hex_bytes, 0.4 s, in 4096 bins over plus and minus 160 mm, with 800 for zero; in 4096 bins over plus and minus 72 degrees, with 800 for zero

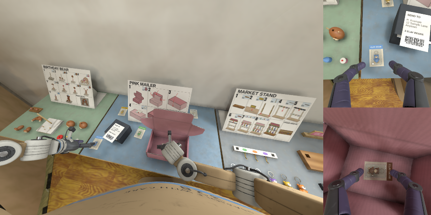R 43 646 239, 0 90 44, 100 1 -1, 63, tips 0 -41 146, 0 39 146. L -428 603 243, 9 88 46, 98 -1 -18, 56, tips 0 37 146, 0 -36 147. Base. Camera 692, 0 77 64, 100 0 0

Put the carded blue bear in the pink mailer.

902A9B5098158347C9B0E80085E7FA8007997F68008008008008008008E2800800800800800800800800800
